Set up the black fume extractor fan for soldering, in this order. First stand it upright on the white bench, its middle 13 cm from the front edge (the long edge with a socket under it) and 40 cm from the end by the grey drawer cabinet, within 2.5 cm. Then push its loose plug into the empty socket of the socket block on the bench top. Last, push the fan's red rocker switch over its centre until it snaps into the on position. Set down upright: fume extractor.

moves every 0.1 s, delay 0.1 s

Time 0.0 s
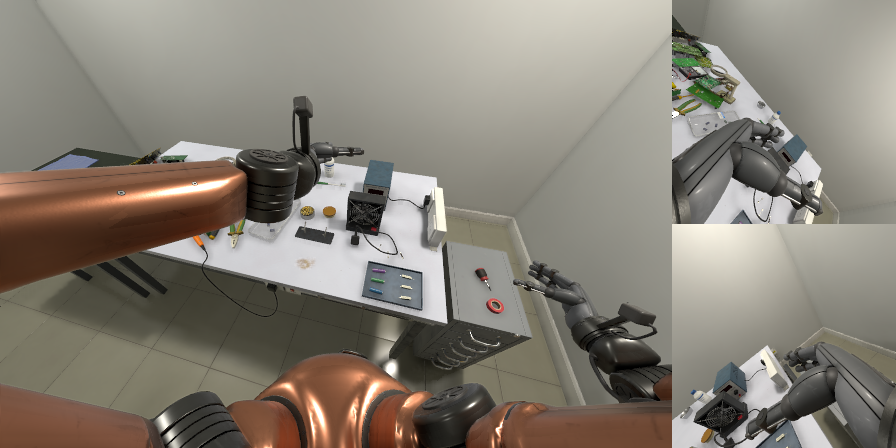C548 R598602308443522579582523553080t513490603i518589604m503590605r489590602e569522244 L500555350582518554557467425081t513510603i518411604m503411605r489410602e431520247

hold
R500502500 L500502500
R500508500e500508500 L500508500e500508500
R500515500e499516499 L500515500e500517500
R500521500e500521500 L500521500e500521500
R500526500e505523503 L499526500e501521501
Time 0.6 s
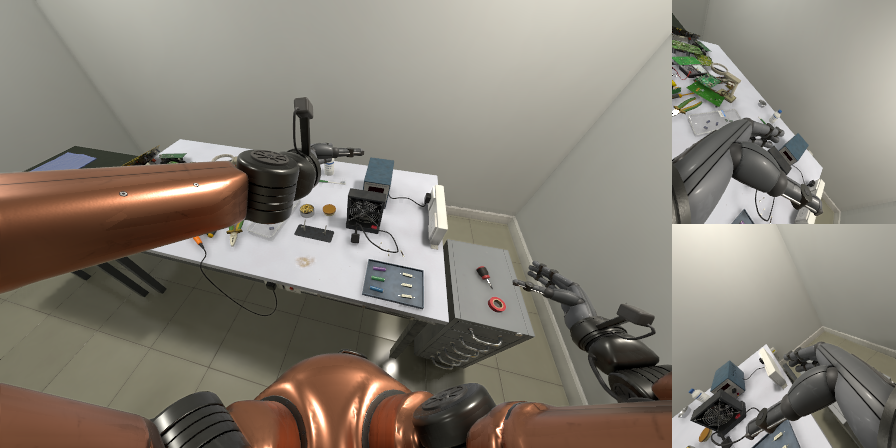C548 R598603308443522579582523553080t513490603i518589604m503590605r489590602e569522244 L500555350582518554557467425081t513510603i518411604m503411605r489410602e431520247

R500525500e505523502 L500526500e501521501
R500521500e501521500 L501521500e500520500
R500518500e499519499 L500518499e500520500
R500519499e500520500 L499519500e500520500
R500520500e500520500 L500520500e500520500
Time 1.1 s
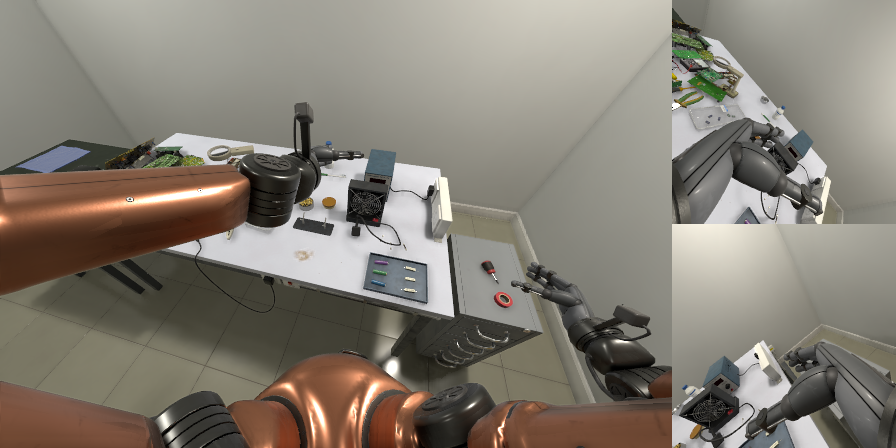C548 R598604308443522579582523553080t513490603i518589604m503590605r489590602e571523245 L500556350582518554557467425081t513510603i518411604m503411605r489410602e431520248

R500520500e499520500 L500520500e500520500
R500519500e499520500 L500519500e500520500
R500515500e495518498 L500515500e499520499
R500508500e492513497 L500509500e499516498
hold
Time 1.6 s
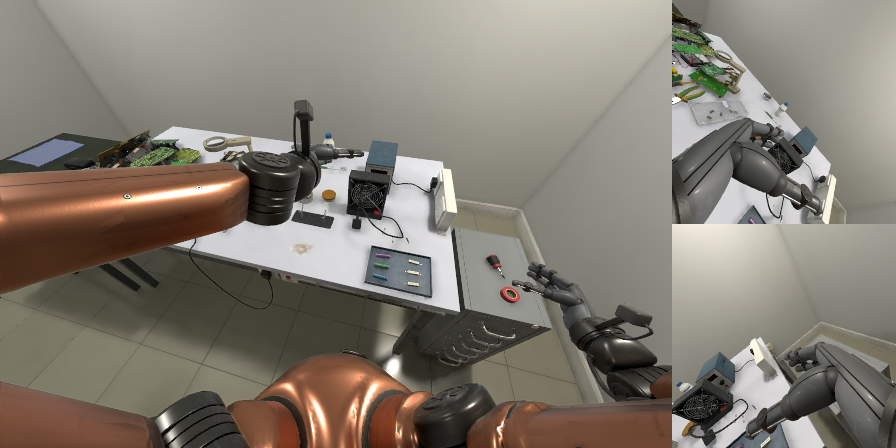C548 R598603308443522579582523553080t513490603i518589604m503590605r489590602e570521245 L500555350582518554557467425081t513510603i518411604m503411605r489410602e431519248

hold
hold
hold
hold
R500503501499494499500t500511501i500488501m500488500r500488500 Lt500497501i500502501m500501500r500505500
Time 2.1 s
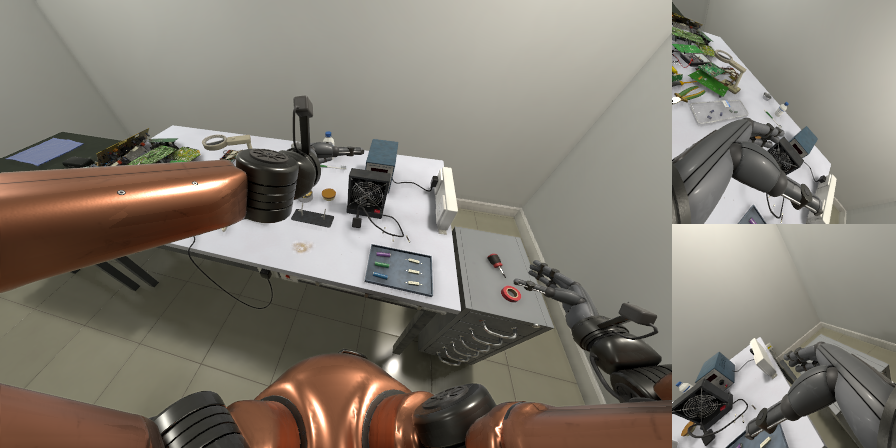C548 R598602308443522579582523553080t513490603i518589604m503590605r489590602e569522244 L500555350582518554557467425081t513510603i518411604m503411605r489410602e431520247

R500506502499488498500 Lt500487503i500507502m500504501
R500507503499485497500t500512501i500488500m500488500r500489500 Lt500497501i500502501m500501500
R500507504498483496500t500504500i500497500m500495500 Lt500485502i500509502m500506500
R499508505499481496500m500499500r500497500 Lt500503499i500500499m500503499
R498508505499481496500t500509500i500496500m500498500 Lt500494501i500504501m500501500
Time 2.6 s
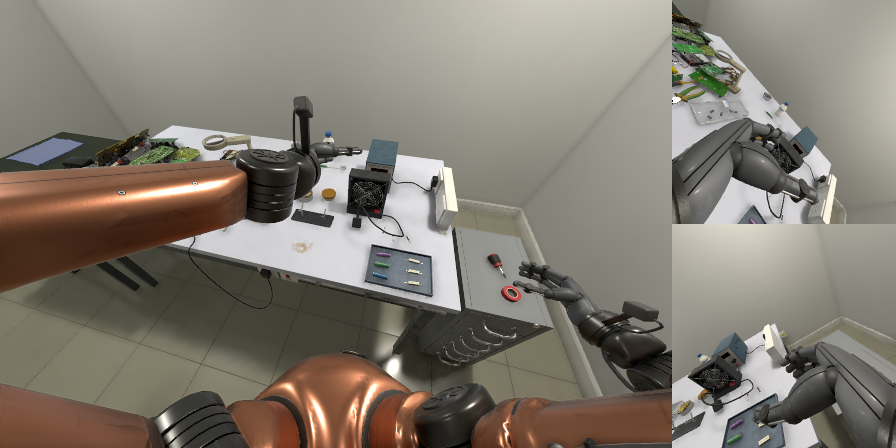C548 R597605309426528562567520571061t513502605i518576605m503576605r490577602e576525247 L500555350582518554557467425070t513499606i518418606m503415605r490415602e431520247

R497507505499481496500t500502500i500499500 Lt500508499i500496499m500499500
R496507506500481496500t500509500i500496500m500497500
R496507507501481496500t500498500i500501500m500499500
R495507507501481496500
R494507507501481496500
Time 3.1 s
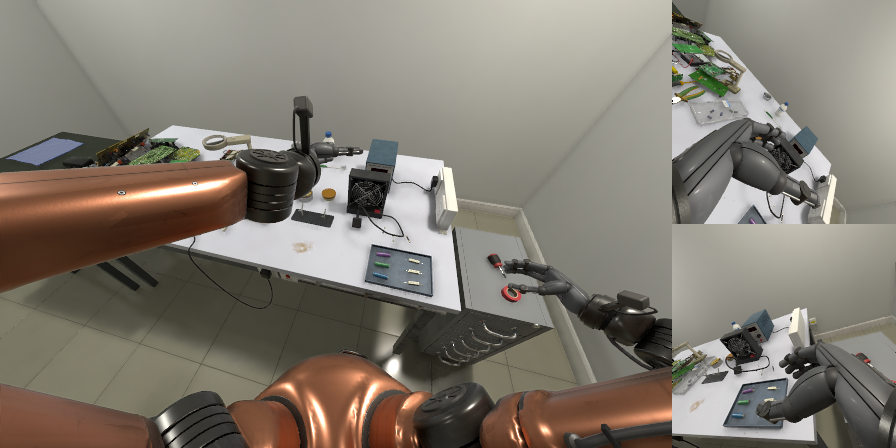C548 R595610312411534531538516591053t513507605i518573606m503574605r490576602e585531253 L500555350582518554557467425078t513506605i518415605m503415605r489415602e431520247

R494506507501481496500
R493506507502481496500
R492506508502482496500
R491506508502482496500
R491506508502481496500
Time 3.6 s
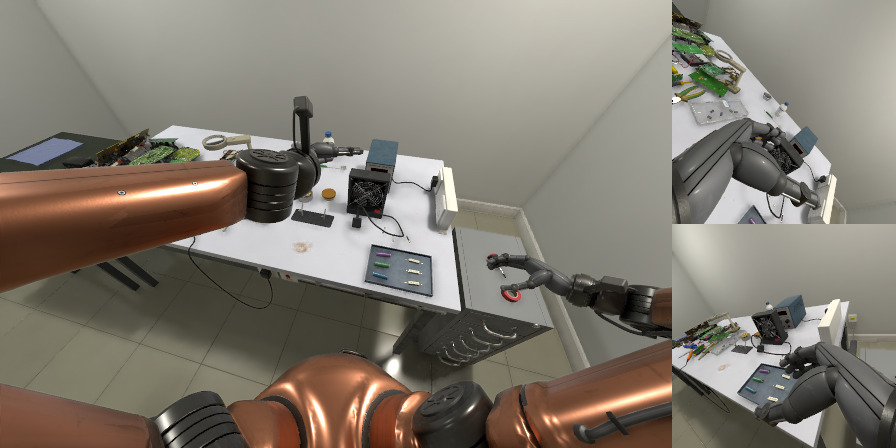C548 R591613314408539503508512599057t512505605i518574605m503574605r490576602e592537260 L500555350582518554557467425079t513506604i518415605m503415605r489415602e431520247

R490505509503481496500t500499500
R490505509503482496500
R489505508503482496500
R488506509503481496500
R487505509504481496500
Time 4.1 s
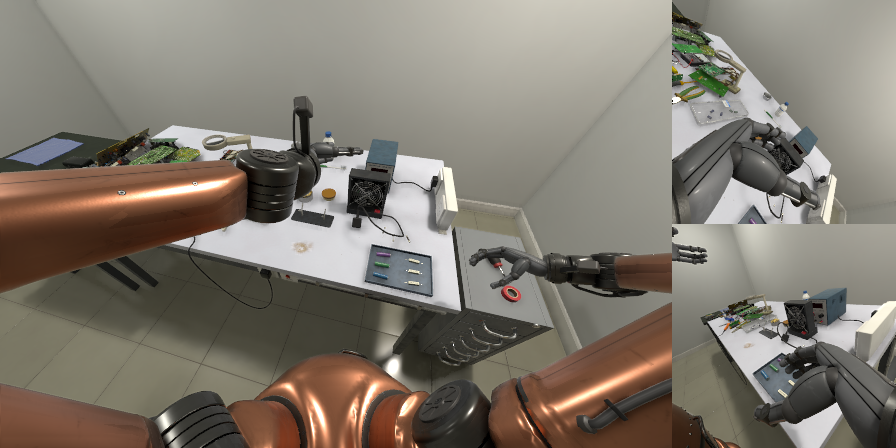C548 R585617318417547470470507595057t512504605i518574605m503574605r490576602e595542268 L500555350582518554557467425079t513506604i518415605m503415605r490415602e431520247

R487505509504482495500
R487504509504482495500
R487504510504482496500
R486505510504482496500
R486504509505482495500
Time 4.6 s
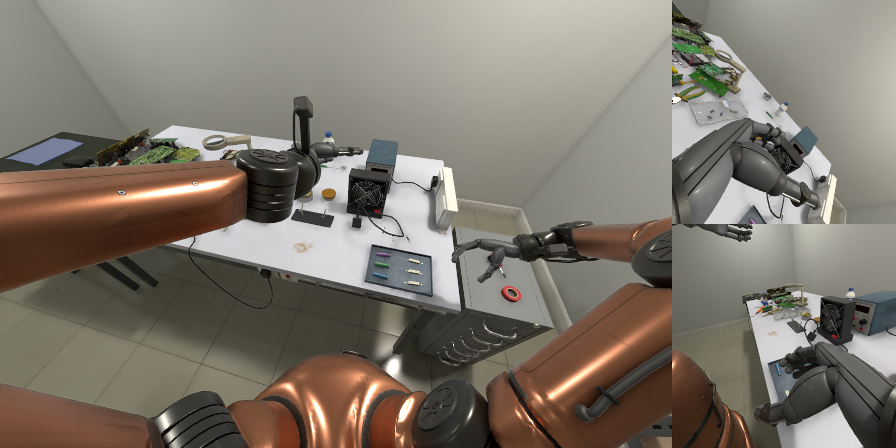C548 R579620323436556448439504579057t512504605i518574605m503574605r490576602e595547277 L500555350582518554557467425079t513506604i518415605m503415605r490415602e431520247

R486504509505482495500
R485504509504482496500
R484504510504481496500
R484504510505482495500
R484504510505482495500
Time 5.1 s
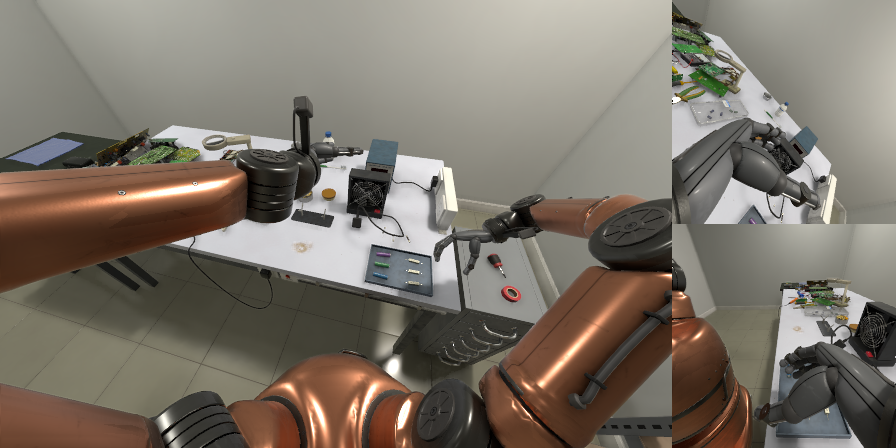C548 R571623327462566435416504553057t512504605i518574605m503574605r490576602e591550286 L500555350582518554557467425079t513506604i518415605m503415605r489415602e431520247

R484504509505482495500
R484503509505482495500
R484503509505482495500
R484504510505482495500
R483504510505482495500
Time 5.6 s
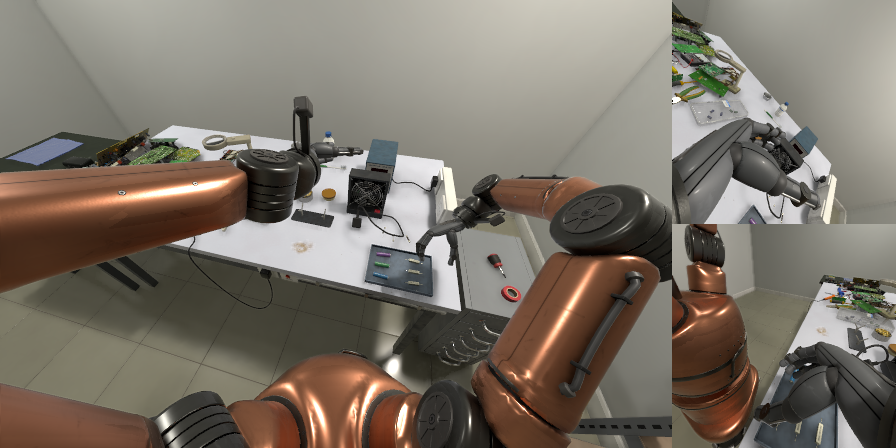C548 R564626333492575434403509522057t512504605i518574605m503574605r490576602e585552294 L500555350582518554557467425079t513506604i518415605m503415605r489415602e431520247

R483503509505482495500
R483503509505482495500
R483504509505482494500
R483504509505482494500
R483504509505483494500
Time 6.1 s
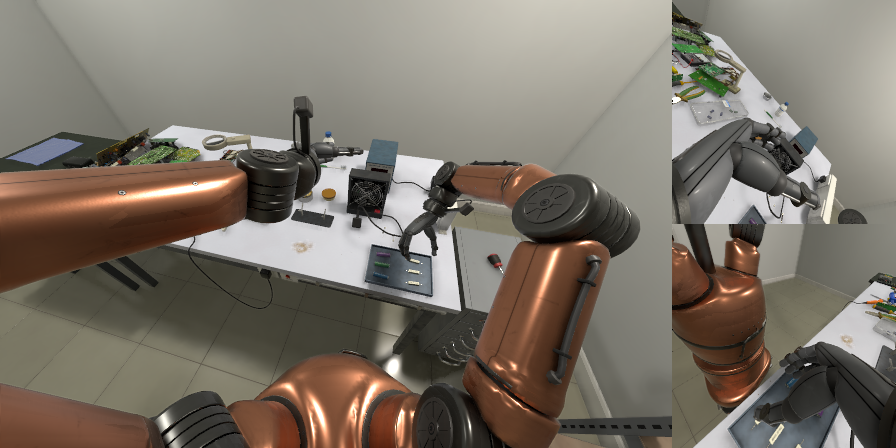C548 R556628338521580443402519489057t512504605i518574605m503574605r490576602e576553302 L500555350582518554557467425079t513506604i518415605m503415605r489415602e431520247

R484503509504482494500
R484503509504482494500
R484504509504482494500
R484504509504482494500
R484504509504483494500
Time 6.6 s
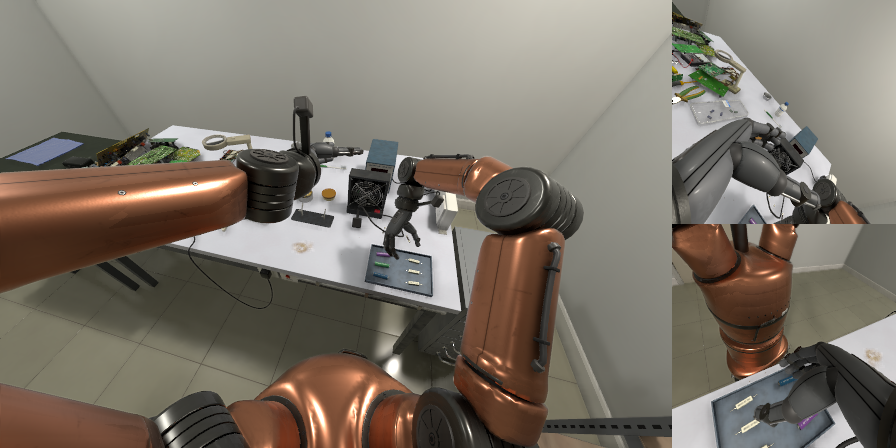C548 R548631344547580462414531459057t512504605i518574605m503574605r490576602e566554308 L500555350582518554557467425079t513506604i518415605m503415605r489415602e431520247

R484504508504482494500
R484504508504482493500
R484504509504482493500
R485504509503483493500
R486505508503483493500
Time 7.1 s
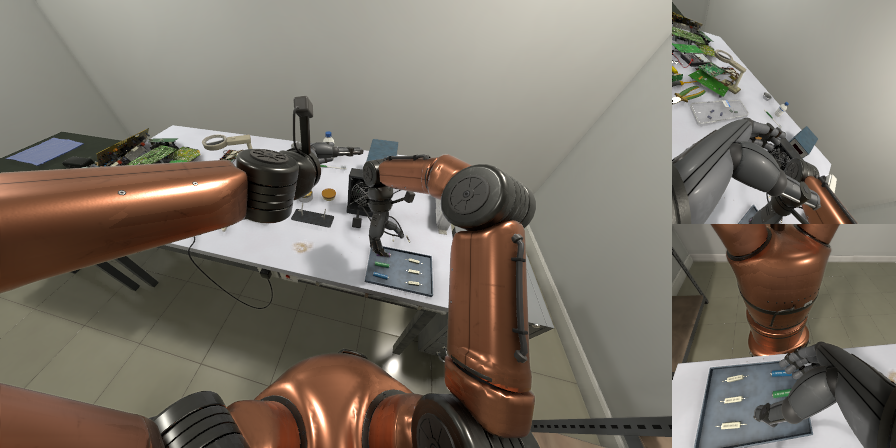C548 R540633350565574487437544436057t512504605i518574605m503574605r490576602e554555312 L500555350582518554557467425079t513506604i518415605m503415605r489415602e431520247

R486505508503482493500 L500500500
R486504508502482492500 L499502506501502503500
R487504509502482492500 L498506513502504506500
R487505509502483492500 L497509519503505508500
R487505508501483492500 L497510523504506510500
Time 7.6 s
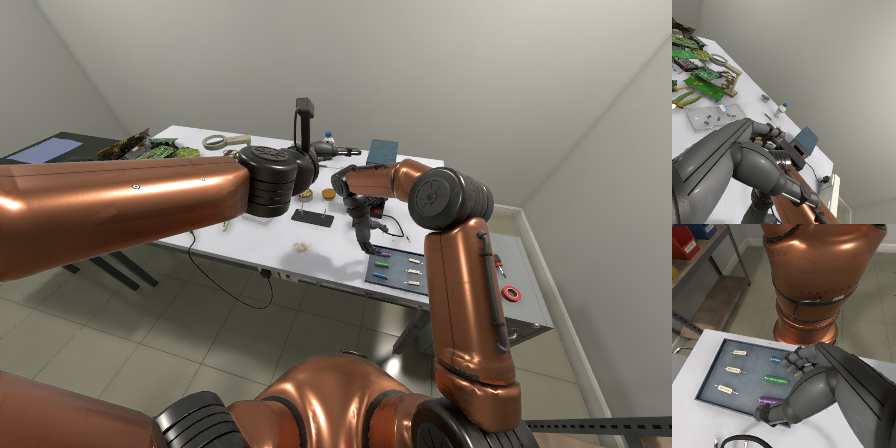C548 R533635355575564514468554422057t512504605i518574605m503574605r490576602e542558315 L500557353583522551556472422079t513506604i518415605m503415605r489415602e432520249

R487505508501482492500 L496512526504507511500
R488505509501482492500 L496513527504507511500
R489505509500483491500 L496513527504507512500
R489505508500483491500 L497513527504507512500
R489505508500483491500 L499514527504507512500
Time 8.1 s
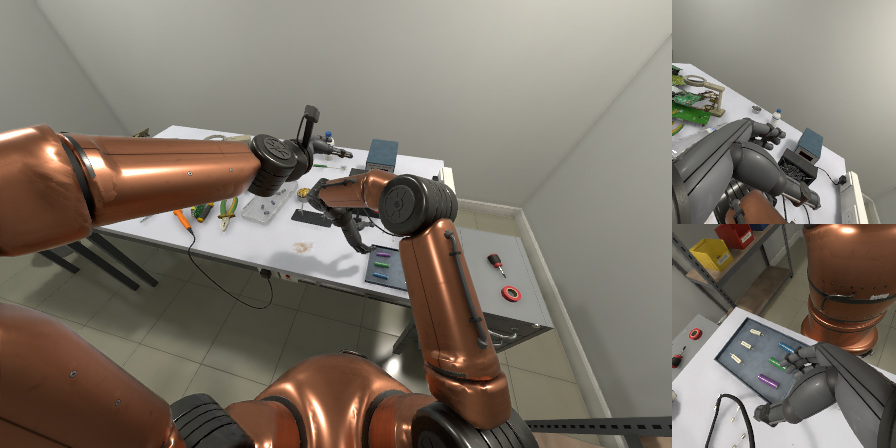C548 R526638361576552540505557418057t512504605i518574605m503574605r490576602e531561316 L497564368583537543549489414079t513506604i518415605m503415605r489415602e437521261

R490505508499483491500 L501516527505507511500
R491505508498483491500 L504517527505508511500
R491505509498483491500 L505518528504507512500
R492505509498483490500 L509519527504507512500
R493504508497484490500 L512520527505507512500
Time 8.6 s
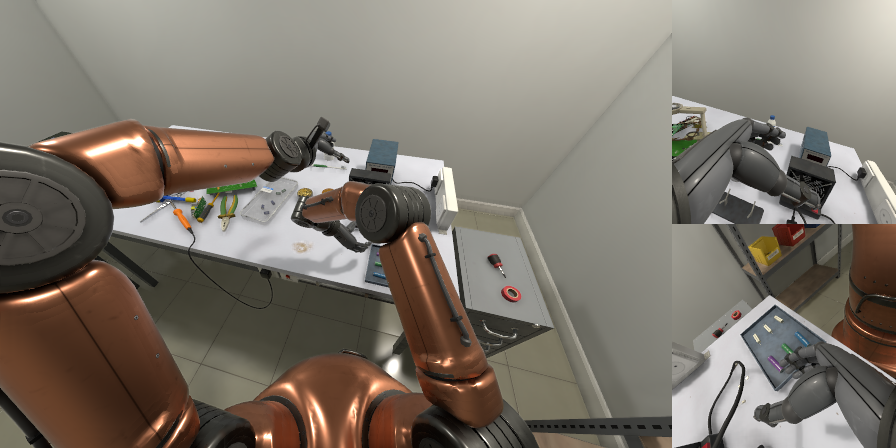C548 R520640367567541562540550424057t512504605i518574605m503574605r490576602e521565316 L499574383578552535537506407079t513506604i518415605m503415605r489415602e439527277

R493505508496484490500 L514522528505507512500
R493505508496484490500 L517524527504507511500
R494505508496484490500 L519525526504507511500
R494504508495484490500 L521525525504507511500
R495505508494485490500 L522525525504507511500
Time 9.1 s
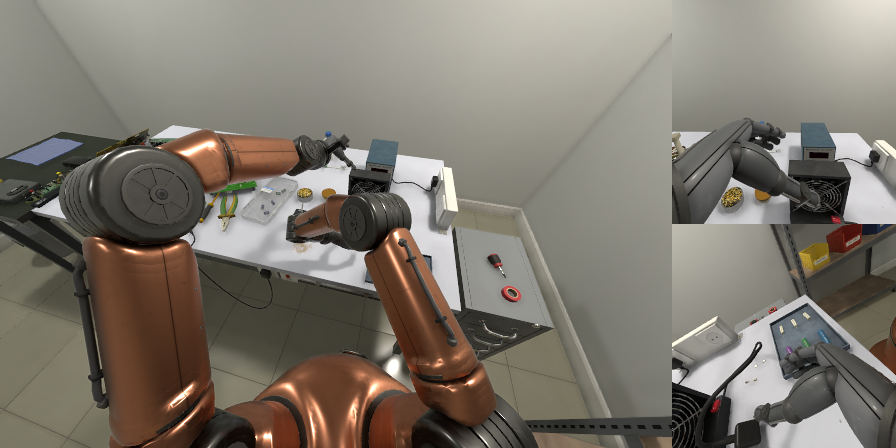C548 R516643372552535578570534437057t512504605i518574605m503574605r490576602e514568315 L507588398569566529521520404079t513506604i518415605m503415605r489415602e446537294

R496505508494485489500 L522525525504506510500
R496505508493485489500 L521524523504506510500
R496504508492486489500 L520523521504506509500
R497504508492487489500 L519520520504505508500
R498505508492487489500 L516518518503504508500
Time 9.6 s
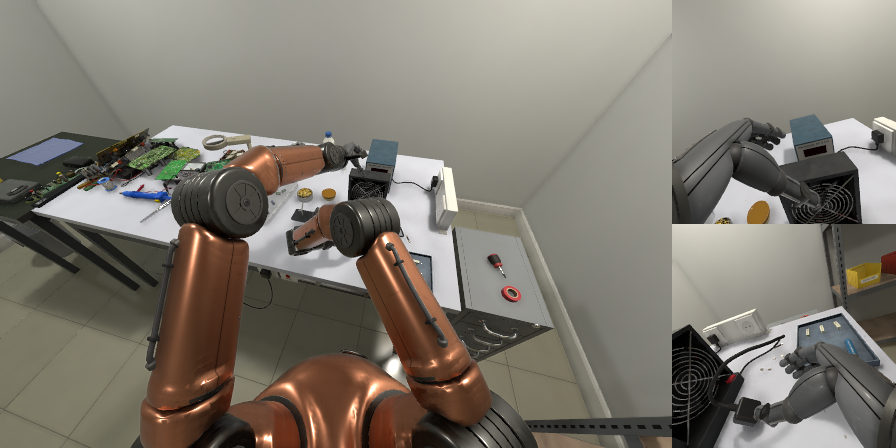C548 R514645376538537585588513455057t512504605i518574605m503574605r490576602e510571315 L517600409560576526506528404079t513506604i518415605m503415605r489415602e458552308

R499505508491487490500 L514516514502504507500
R499504508490488490500 L512513512502504505500
R499503506492490491500 L510510510502503504500
R500502504494493494500 L507508508502502503500
R500501502497497497500 L504504504
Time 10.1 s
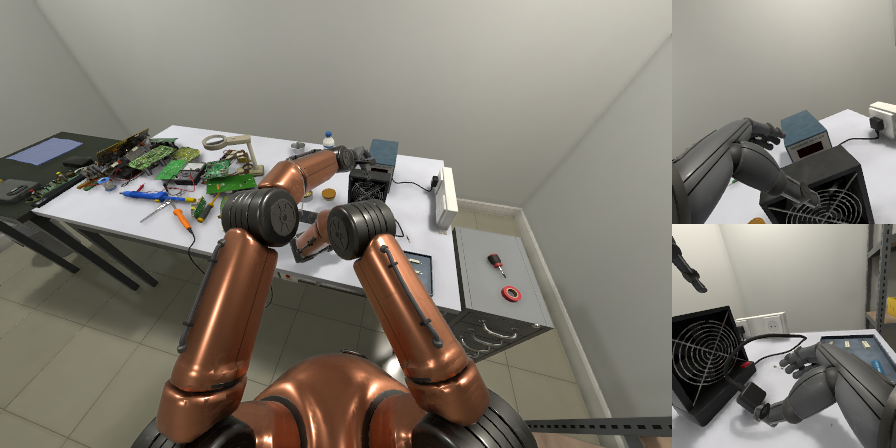C548 R512649381526546585597488477057t512504605i518574605m503574605r490576602e509573314 L525609418552582525495533406079t513506604i518415605m503415605r489415602e467565314

hold
R500500500500500500500
hold
hold
R500499499
R502502503t500501500i500499500m500499500r500496500 L501503501t500497501i500502501m500501500r500504500
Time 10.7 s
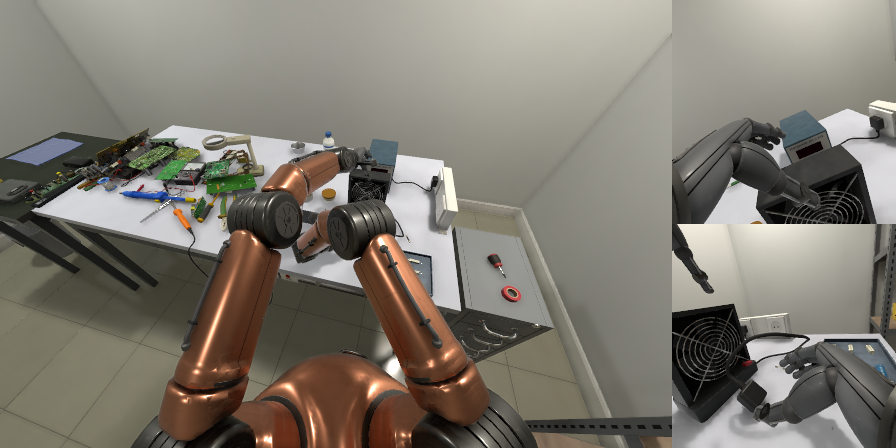C548 R512649381525547585597486479057t512504605i518574605m503574605r490576602e508573314 L525610419552582526494533406079t513506604i518415605m503415605r489415602e468568315

R506507510501498501500t501512500i500493500m500496500 L502511505500499501500t500486502i500507501m500504500
R509512516501497501500t500502500i500499500m500499500 L503518507499498501500t500495501i500502500m500501500
R510514518501498501500t501514499i500492500m500495500e509515508 L504521506t500486501i500507501m500504500
R509513519500498501500t500497500i500501500m500499500 L503520505500499500500t500504498i500499499m500502500
R507511519 L502519504t500496500i500503500m500503500
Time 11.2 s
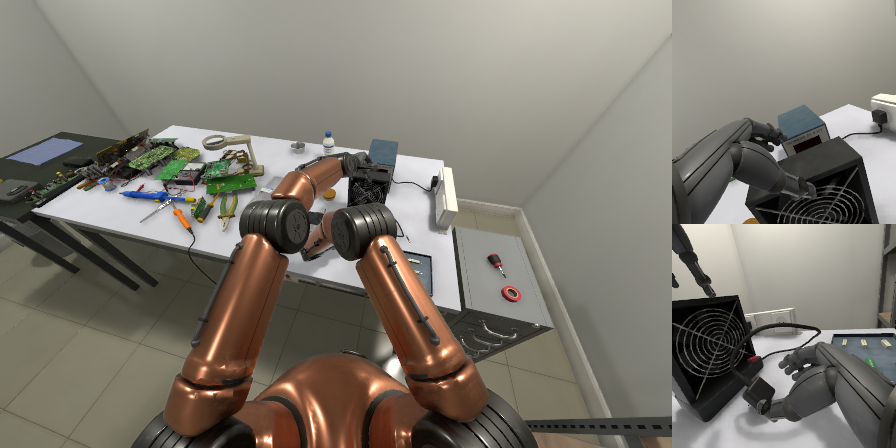C548 R516653387522546586597487482048t513511605i518570606m503572605r490572602e511577317 L527617421551582526495532405066t513497606i518420606m503417605r490419602e471574316

R505508517m500501500 L502516503t500508498i500498499m500501500
R504507513 L502513502
R503505509 L502509501
hold
hold
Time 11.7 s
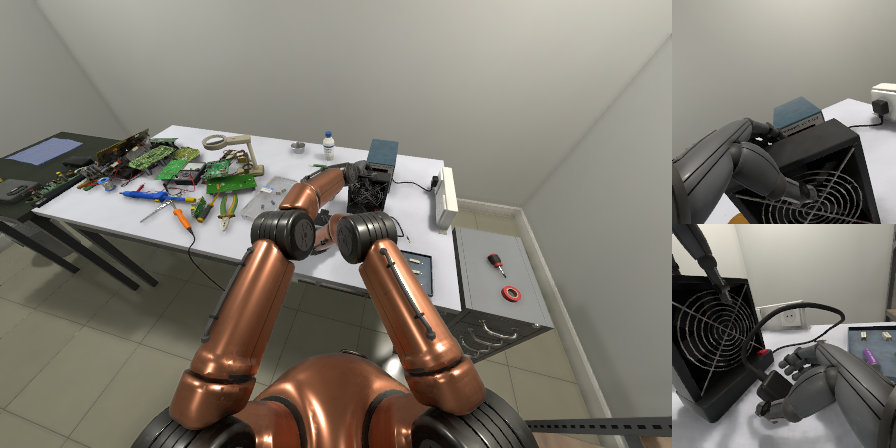C548 R518658396521547586598488483050t513508605i518571606m503571605r490572602e512585319 L528625423550582526496532405069t513501604i518420606m503420605r490419602e473582318

hold
hold
R499500500t500504500i500495500m500494500r500494500 Lt500493500i500505500m500506500r500506500
Rt500510500i500489500m500488500r500488500 Lt500487500i500511500m500512500r500512500
R499501500i500489500m500488500r500488500 Lt500487500i500511500m500512500r500512500
Rt500511500i500488500m500487500r500488500 Lt500487500i500511500m500512500r500512500
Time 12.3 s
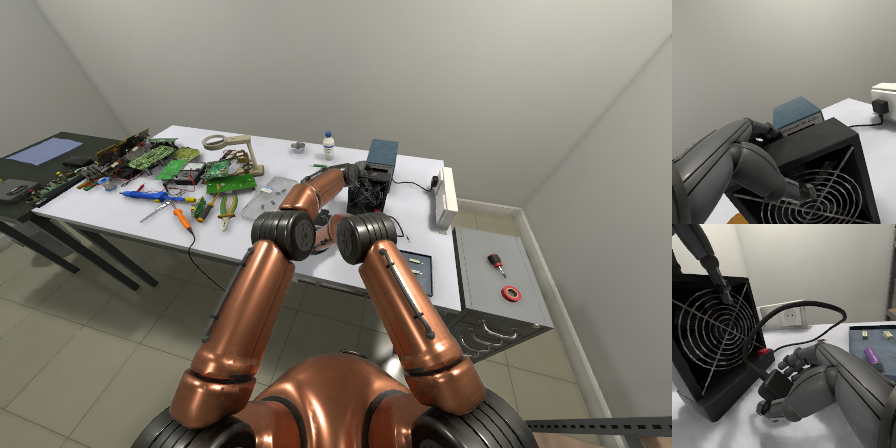C548 R518659396521547586598488483042t513511605i518567606m503566606r490566602e512585319 L528625423551582526496532406059t513497604i518425606m503425605r490424602e473582318

Rt500505500i500496500m500499500r500494500 Lt500501500i500511500m500509500r500499500
Rt500511497i500494498m500498498 Lt501488499i500504499m500502499r500501500
Rt501524493i499489496m500496497r500497499 Lt501474497i500508499m500504499r500503500
R500499499501500501500t502533488i499483494m500492496r500495498 L501500499t502463493i499513498m500506498
R500493498t502531489m500492497 L500493499t502467493i499516498m500509498r500505500
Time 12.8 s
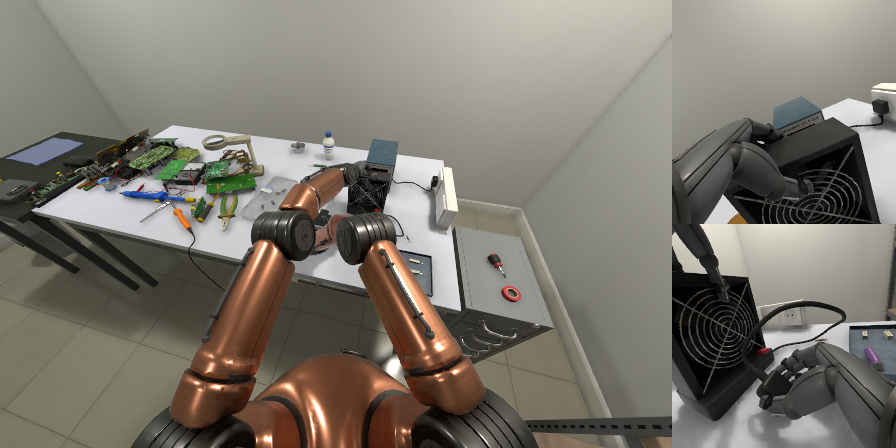C548 R518659396521547586598488483032t513515605i518560605m503560605r489558603e512585319 L528625423551582526496532406050t513494604i518432605m503432606r489430602e473582318

R500486498502501501500t502531489i500481495m500490497 L500486498t502467492i500518497m500512497
R500476496504502503500 L500474497
R501469493506503505500t501531489r501496499 L500462495r501505499
R503461492510504508500 L499454493
R506458490513505511500 L499452493
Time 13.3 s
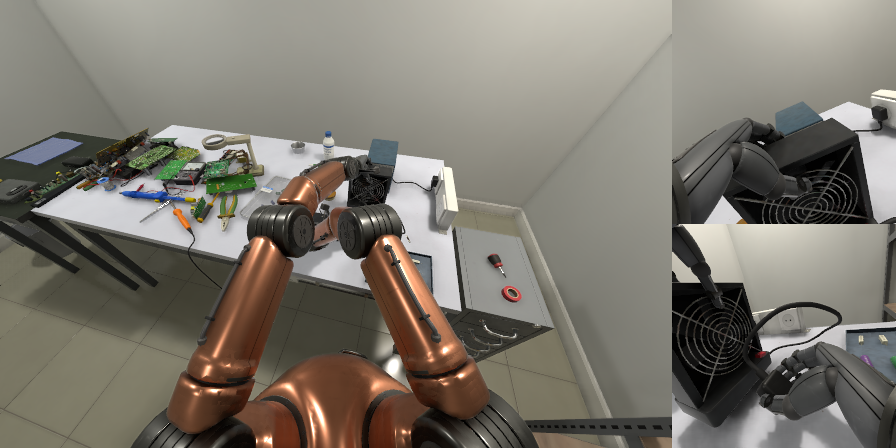C548 R518651394521544588598492481030t514517605i517560605m503559605r489557602e513577317 L528619422550583526496532405047t512492605i518433605m503432605r489431602e473575316

R508455489514506512500e516463490 L499453494
R511455488514506512500 L500457493
R514457488514506511500 L500463494
R515461488514506511500 L500470495
R517468490514506512500 L499481497
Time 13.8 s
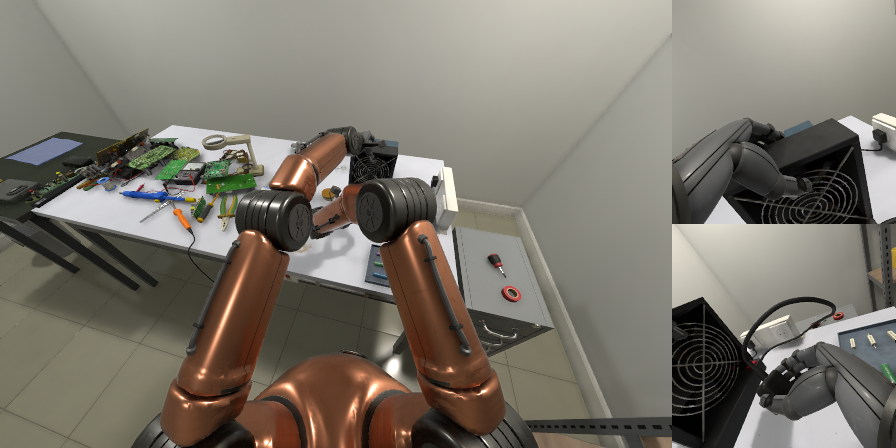C548 R523626389523524594594521472030t514517605i518560605m503559605r490558602e521557312 L528595419550582526496532405047t512492605i518433605m503432605r490431602e473564312

R519474492514506512500 L500489498t502465491m501509498
R521478493514506511500
R522479493514506511500
R523479493514506512500t500531488 L498497498
R524480494514506512500 L497497497
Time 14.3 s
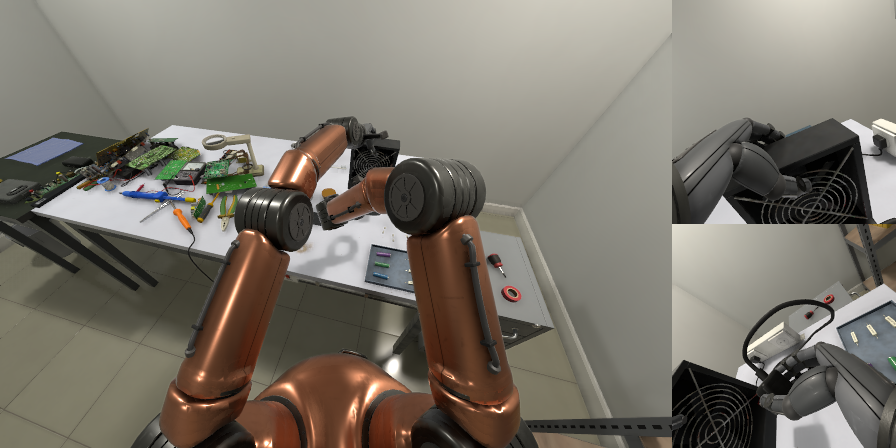C548 R534611385530504595583548471030t514517605i518560605m503559605r490558602e530546305 L528590418550582526496532405047t512492605i518433605m503432605r490431602e474563311

R525481495514506511500 L495496497
R526483496514506511500 L493496496
R526486498514506512500 L490497495501501500500
R526489499514506512500 L489497493
R526492501514506511500 L487496492500501500500
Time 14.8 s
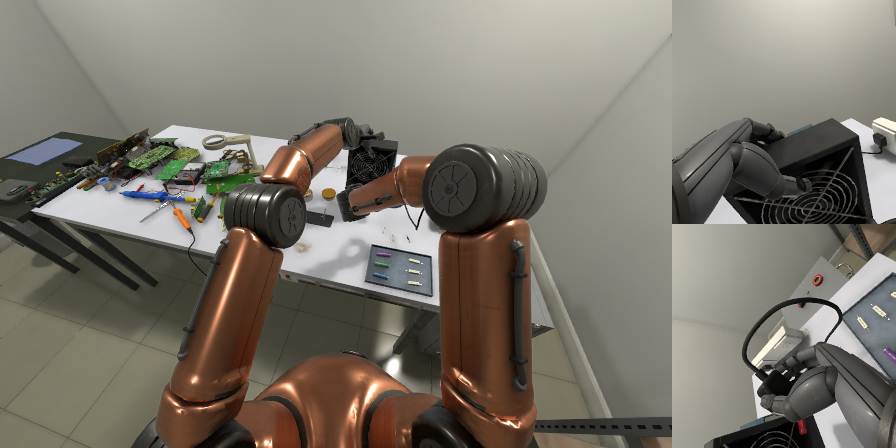C548 R547602383541489591568570478030t513517604i518560605m503559605r490558602e540539300 L526591417550582526496532406047t512492605i518433605m503432605r490431602e471559310

R526493502514505511500e517498497 L487497491500502499500
R526494503514505511500e518499498 L486497491
R526494504514506512500 L485497490500502500500
R525494506514506512500 L485496488
R524493507514506512500 L484497487500502500500t504466491r500504500
